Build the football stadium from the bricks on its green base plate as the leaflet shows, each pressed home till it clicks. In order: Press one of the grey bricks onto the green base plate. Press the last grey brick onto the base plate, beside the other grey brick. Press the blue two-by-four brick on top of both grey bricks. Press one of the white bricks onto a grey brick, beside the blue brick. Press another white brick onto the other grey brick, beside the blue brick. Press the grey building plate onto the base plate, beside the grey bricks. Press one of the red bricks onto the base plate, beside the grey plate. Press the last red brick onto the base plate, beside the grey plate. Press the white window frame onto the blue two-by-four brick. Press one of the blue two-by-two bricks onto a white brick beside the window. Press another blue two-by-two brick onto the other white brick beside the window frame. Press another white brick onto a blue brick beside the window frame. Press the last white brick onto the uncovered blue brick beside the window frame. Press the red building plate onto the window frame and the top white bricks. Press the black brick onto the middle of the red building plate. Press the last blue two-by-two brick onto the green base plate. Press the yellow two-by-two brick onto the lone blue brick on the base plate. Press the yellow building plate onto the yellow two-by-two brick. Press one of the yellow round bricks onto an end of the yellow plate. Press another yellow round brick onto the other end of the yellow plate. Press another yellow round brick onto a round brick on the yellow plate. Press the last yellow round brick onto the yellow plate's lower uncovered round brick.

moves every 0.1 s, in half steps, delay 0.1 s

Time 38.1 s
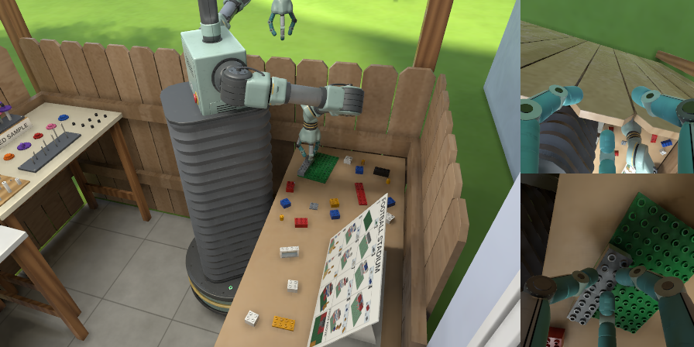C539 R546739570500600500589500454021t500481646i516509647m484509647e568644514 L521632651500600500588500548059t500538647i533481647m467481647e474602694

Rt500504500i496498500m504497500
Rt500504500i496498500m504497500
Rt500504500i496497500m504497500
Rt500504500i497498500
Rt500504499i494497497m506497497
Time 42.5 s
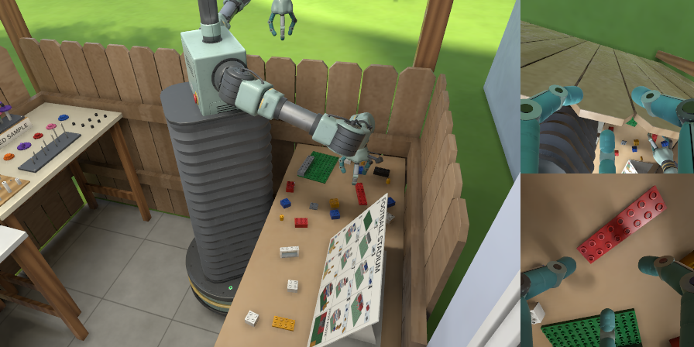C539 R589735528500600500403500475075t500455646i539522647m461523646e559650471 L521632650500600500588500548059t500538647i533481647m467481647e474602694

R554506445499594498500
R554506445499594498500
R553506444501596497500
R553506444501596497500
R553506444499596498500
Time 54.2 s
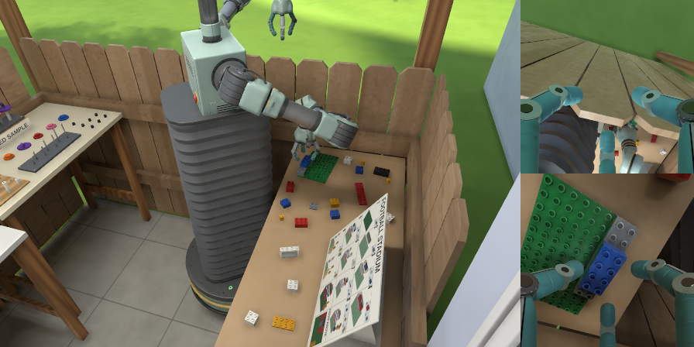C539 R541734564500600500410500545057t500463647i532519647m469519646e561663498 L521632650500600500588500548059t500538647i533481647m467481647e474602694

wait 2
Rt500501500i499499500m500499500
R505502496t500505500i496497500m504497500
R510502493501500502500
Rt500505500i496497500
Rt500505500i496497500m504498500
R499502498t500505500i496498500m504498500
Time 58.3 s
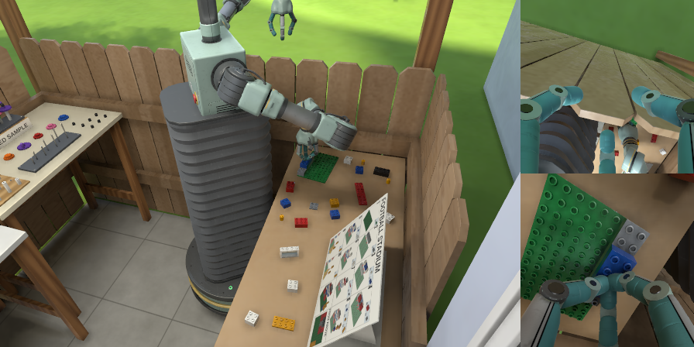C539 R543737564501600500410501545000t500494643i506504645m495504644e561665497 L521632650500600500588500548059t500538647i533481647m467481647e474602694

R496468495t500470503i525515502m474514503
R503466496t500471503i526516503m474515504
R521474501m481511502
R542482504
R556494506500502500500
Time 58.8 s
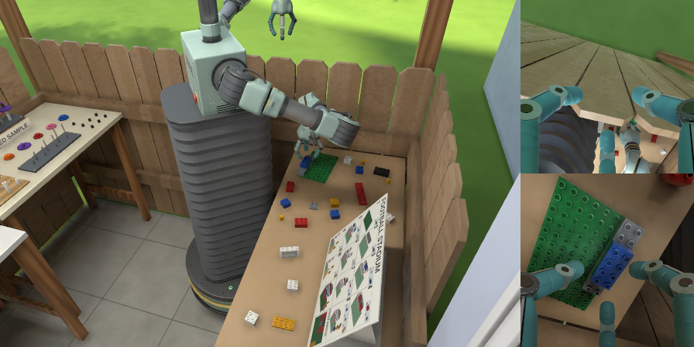C539 R545730564500600500411500545057t500463647i531518647m469518647e562661497 L521632650500600500588500548059t500538647i533481647m467481647e474602694

R561502506
R562508508500502500500
R562510508500502500500
R559510507
R561512506500502500500
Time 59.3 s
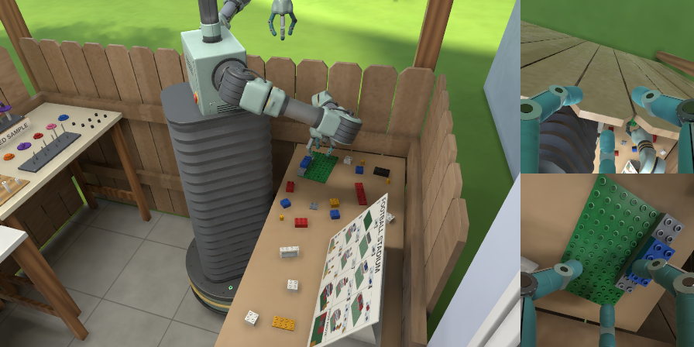C539 R558731566500600500411500546060t500462647i533519647m467519646e563658497 L521632650500600500588500548059t500538647i533481647m467481647e474602694

R561514506
R562514508500502500500
R561514506500502500500
R561514506500504500500
R559516507
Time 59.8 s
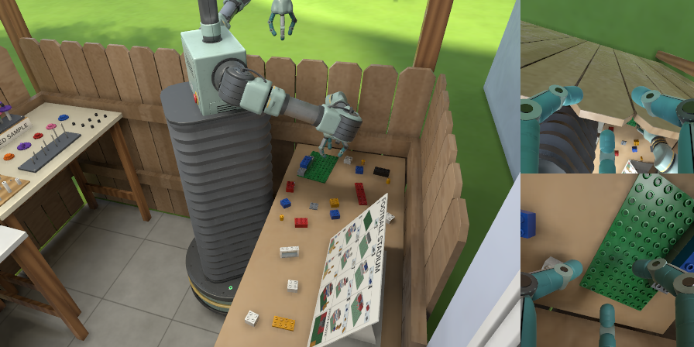C539 R572734568499600499412499547060t500462647i533519647m467519646e564658500 L521632650500600500588500548059t500538647i533481647m467481647e474602694

R559514507
R559514507502502499500
R561514506
R561514506500502500500
R558514505
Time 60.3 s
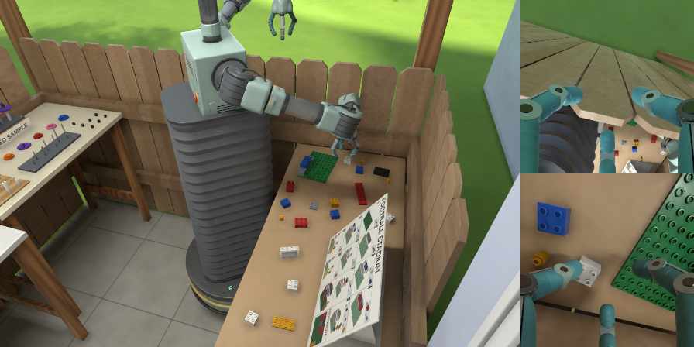C539 R585737570499600500413499549060t500462647i533519647m467519646e564658505 L521632650500600500588500548059t500538647i533481647m467481647e474602694

R547510506
R532508502
hold
R505502497
R499502498
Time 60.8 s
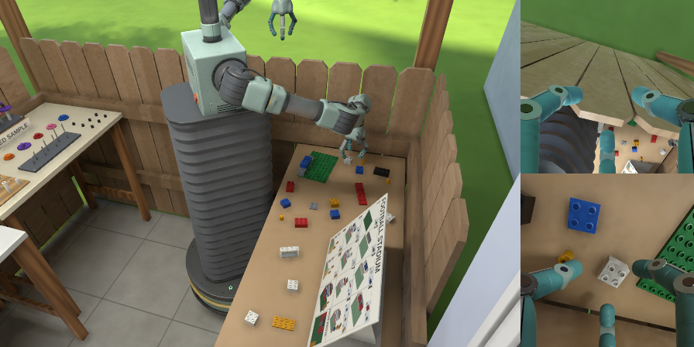C539 R593738571498600499413499549060t500462647i533519647m467519646e564658511 L521632651500600500588500548059t500538647i533481647m467481647e474602694

hold
hold
R497520499501504497500t500504500i496498500m503498500
R496538500503504496500t500512500i489494500m510494500
R496548500t500512500i489494500m510494500
R497540499t500512500i489493500m510494500
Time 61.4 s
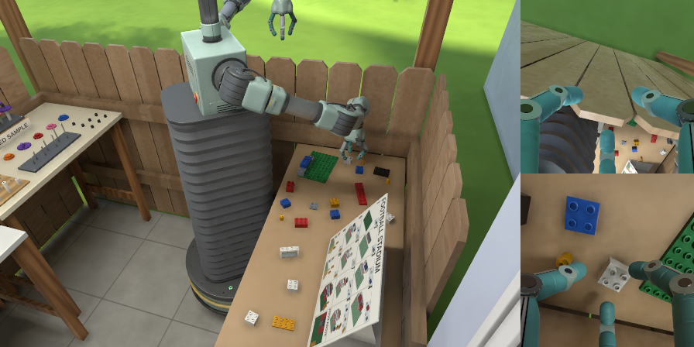C539 R593742571500600500414500550047t500469647i527516647m472516647e563660511 L521632651500600500588500548059t500538647i533481647m467481647e474602694

R499526498t500502500i498499499m505497500
R498516496t500505498i493496497m506496498
R498510496t500505497i491495496m508496496
Rt500507497i490495496m510496496
Rt500505498i489495496m510496496
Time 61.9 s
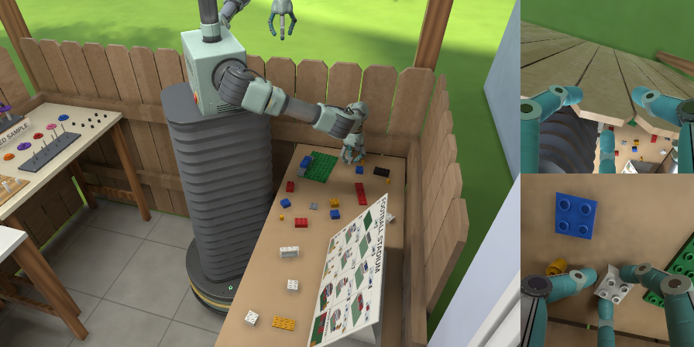C539 R593747571500600500414500551030t500480644i521510646m478510646e562663513 L521632651500600500588500548059t500538647i533481647m467481647e474602694

Rt500504499i489496496m511496496
Ri488495496m512496496
Rt500503499i487495495m514496495
Rt500504499i486495495
Rt500505498i485495494m516495494
Ri483495493m517495493
Rt500506497i482494492m518494492
Ri481493492m519494492
Rt500507497i480493491m520493491
Ri480493490
Rt500507496
hold
R498500496
R498492496t500507497
R498482496
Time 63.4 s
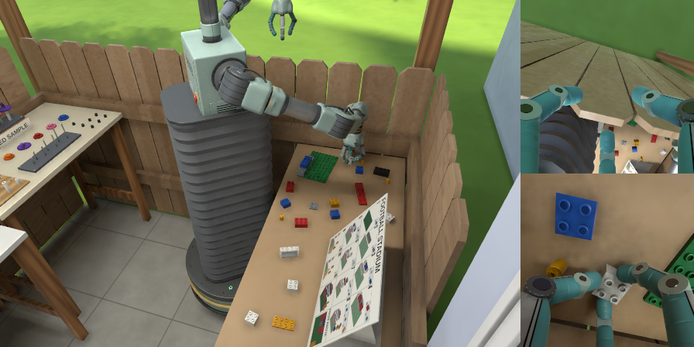C539 R593747571500600500414500551024t500484643i520508645m478508645e562663513 L521632651500600500588500548059t500538647i533481647m467481647e474602694

R497466499m521493491
R496454497
R489446487500496500500
R482446476500488500500m521494490
R475458467500460500500
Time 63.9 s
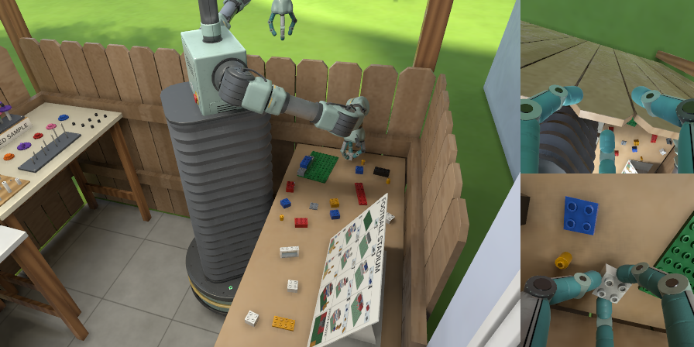C539 R593739571500600500414500550024t500484643i520508645m478508646e564659510 L521632651500600500588500548059t500538647i533481647m467481647e474602694

R474472464500432500500i479494490
R474484464499410498500
R473488462499404498500
R473492462499402498500
R473492462500402500500
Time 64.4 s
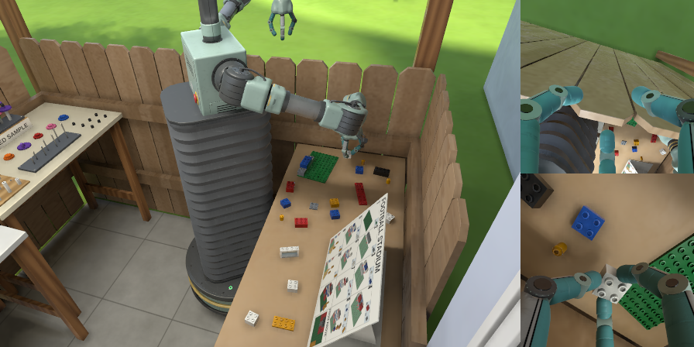C539 R588733564501600500400501505024t500485643i520508645m478508646e566652500 L521632650500600500588500548059t500538647i533481647m467481647e474602694

R473494462500402500500
R473494462500402500500
R471496463498402501500
R470496461497404499500
R471496463499402498500
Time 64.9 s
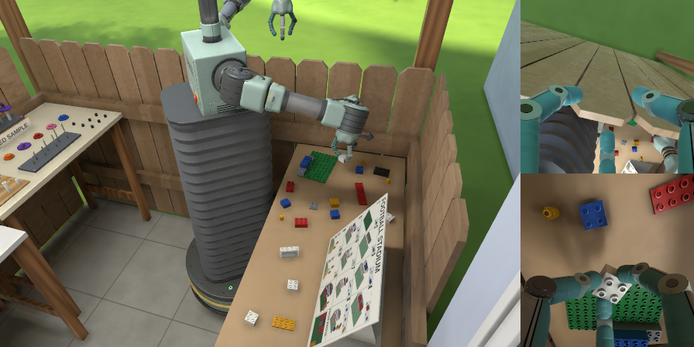C539 R582731556501600501423502436024t500485643i520508645m478508646e566646491 L521632650500600500588500548059t500538647i533481647m467481647e474602694

R472496460499402498500
R473494462499402498500
R473494462499404498500
R471496463497404499500
R471496463497402499500i479495491m522495490
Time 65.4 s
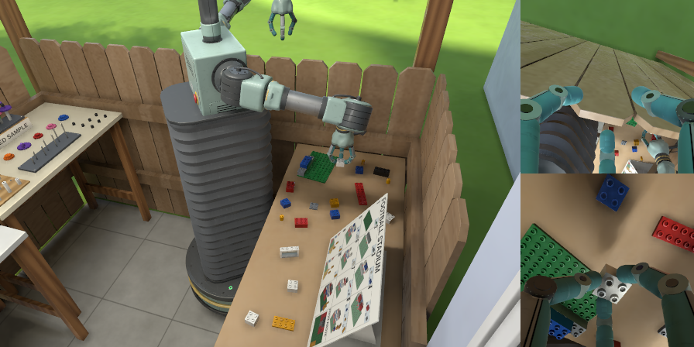C539 R576730548502600501486502401024t500485643i520508645m478508646e566640485 L521632650500600500588500548059t500538647i533481647m467481647e474602694

R471496463497402499500e499462480
R470496461499402498500e499458479
R472496460499402498500i478494490e498462481
R471496463497402499500
R473496462496404497500e493480477
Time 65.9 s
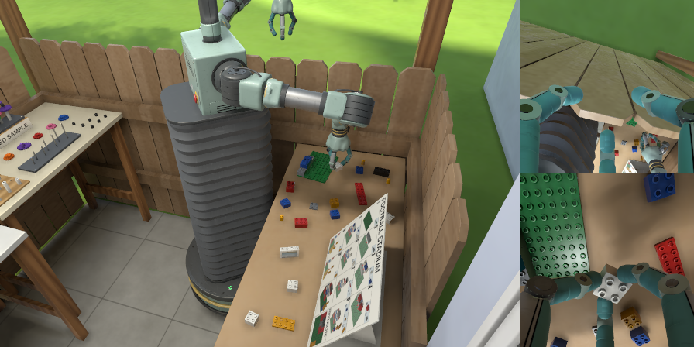C539 R571728540503600502556500417024t500485643i520509646m479509646e566632480 L521632650500600500588500548059t500538647i533481647m467481647e474602694

R471496463496404497500e491488471
R470496461496402497500e485498460
R471496463497402499500e485502463
R471496463497402499500e485496463
R471496463496402497500e483500464
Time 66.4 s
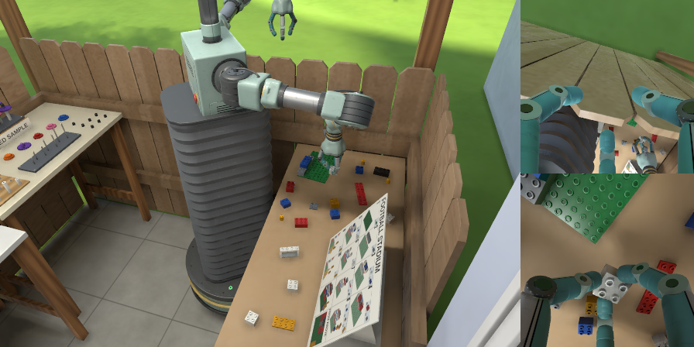C539 R565727532503600502597497476024t500485643i520509646m479509646e563630472 L521632650500600500588500548059t500538647i533481647m467481647e474602694

R473496462496402497500e482498462
R471496463496406497500e481498460
R472498465497430499500e478506459
R475498467499456498500i478495490e477510460
R482498477t500506497
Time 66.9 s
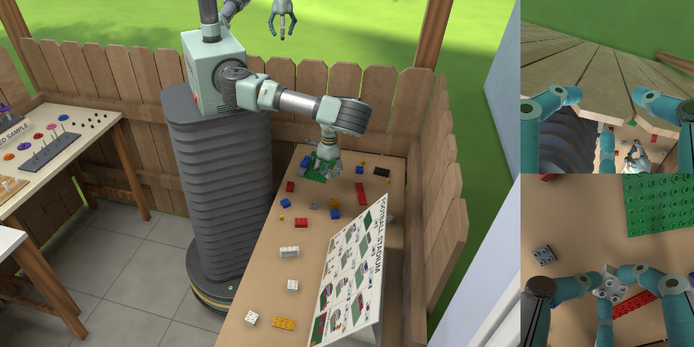C539 R559726524504600502590496544024t500485643i520509646m479509646e559630464 L521632650500600500588500548059t500538647i533481647m467481647e474602694

hold
hold
hold
hold
hold
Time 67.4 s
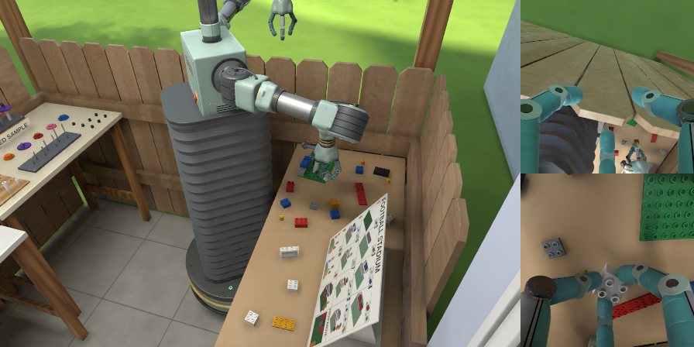C539 R557726521504600502586495551024t500485643i520509646m479509646e557631460 L521632650500600500588500548059t500538647i533481647m467481647e474602694

R497500499
Ri477495489
R497500499
hold
Rm522495490
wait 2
B498499504
B492496518
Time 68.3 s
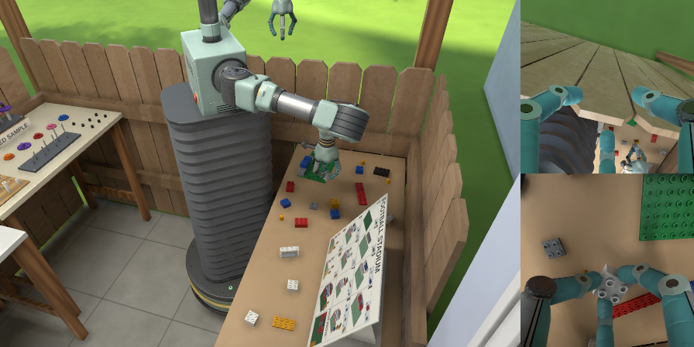C539 R557726521504600502586495551024t500485643i520509646m479509646e557631460 L521632650500600500588500548059t500538647i533481647m467481647e474602694

B484491537
B477487554
B472484564
R494500496 B470484567
B472485563
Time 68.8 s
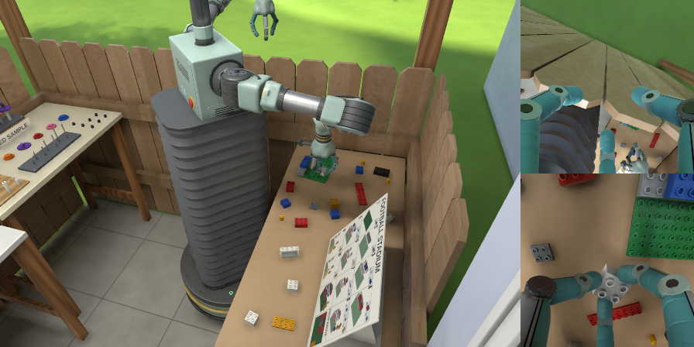C539 R554725529504600503577495564024t500485643i520509646m479509646e562631467 L498632651500600500579500561059t500538647i533481647m467481647e449602688

R503504501500498500500t500505498 B478488552
Rm523496490 B486492534
B493496517
B493498515
B487497529
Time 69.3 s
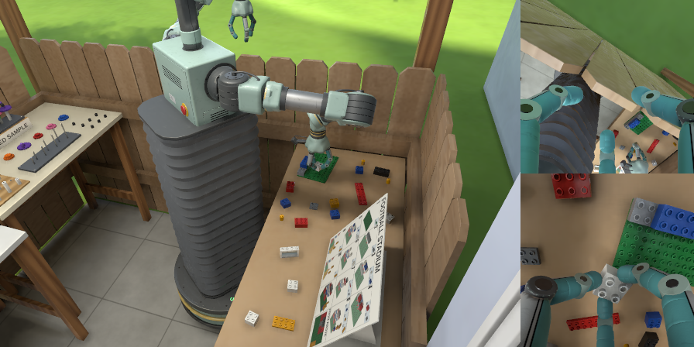C539 R551726536503600503567495574024t500485643i520509646m479509646e568631478 L479632649500600500570500571059t500538647i533481647m467481647e422602678

B478495548
B471493561
B467493567
B468493566
B473494558
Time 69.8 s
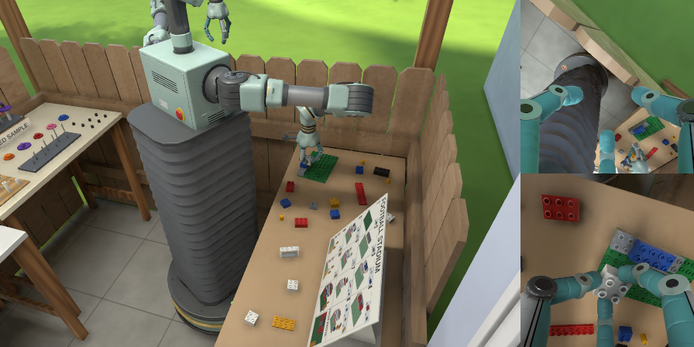C539 R540725546503600504553495585024t500485643i520509646m479509646e569631489 L449632645500600501556499583059t500538647i533481647m467481647e392602665

B481495543
B490497523
hold
hold
hold
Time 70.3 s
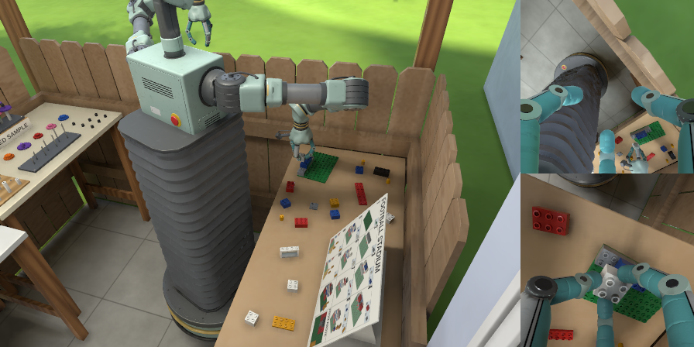C539 R536726552502600504544495590024t500485643i520509646m479509646e568631500 L436632641500600500548500588059t500538647i533481647m467481647e372602652

hold
hold
hold
Ri477495489
hold
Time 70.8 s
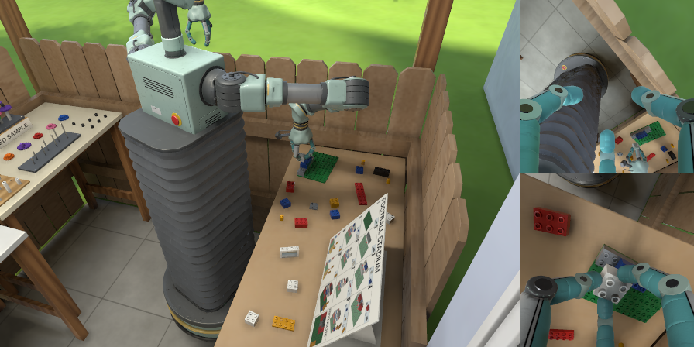C539 R535725551502600504544495590024t500485643i520509646m479509646e568631500 L435632640500600500548500588059t500538647i533481647m467481647e372602652

hold
hold
hold
R498518492
R498536487500502500500t500504498
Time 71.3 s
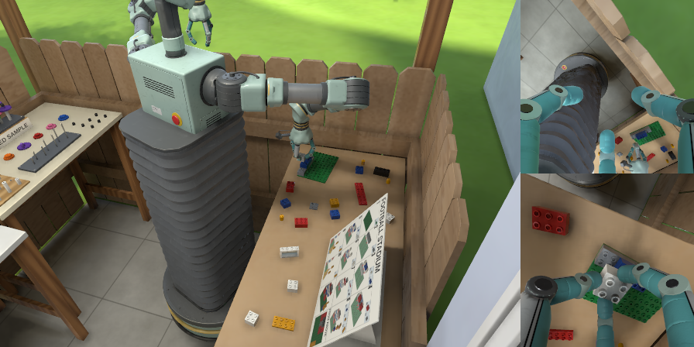C539 R536726552502600504544495590024t500485643i520509646m479509646e568631500 L435632641500600500548500588059t500538647i533481647m467481647e372602652

R501546488
R499540494m523495489
R501526497
hold
hold
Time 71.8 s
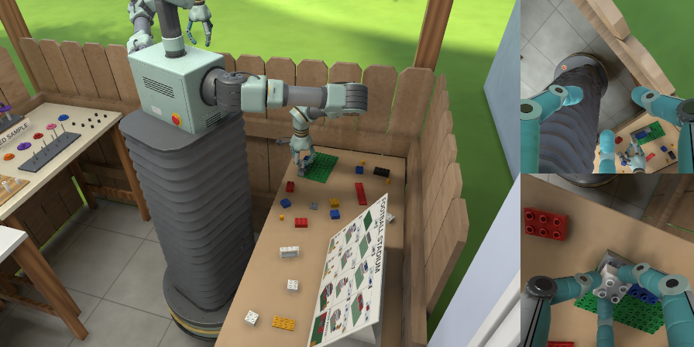C539 R536733550502600504545496589024t500485643i520509646m479509646e568635500 L435632641500600500548500588059t500538647i533481647m467481647e372602652

hold
R497508499
R500516500498500501500i477496489
R501524502
R501526502
R498524501
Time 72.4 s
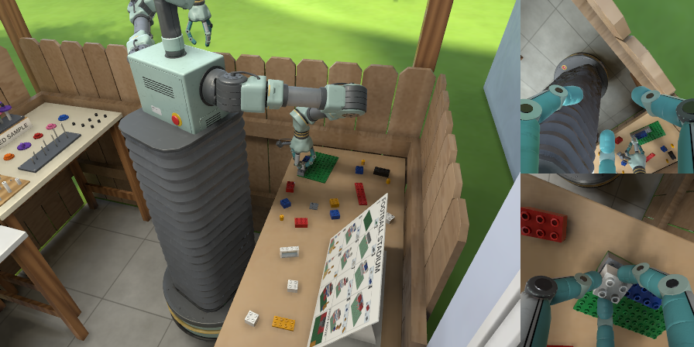C539 R536736550502600503545497589024t500485643i520509646m479509646e568637501 L435632641500600500548500588059t500538647i533481647m467481647e372602652

R498520501
R499516498
hold
hold
R502502499
